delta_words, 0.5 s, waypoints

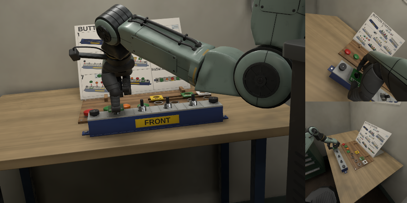R -120 274 853, 0 100 0, -14 0 99, 25, tips 22 26 129, 22 86 131, 8 54 76, -13 52 67. Base. Camera 331, -2 29 96, 100 7 0

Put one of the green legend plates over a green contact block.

R down 11 close 15t500507498i501493498m500499501r500499501 B500500500
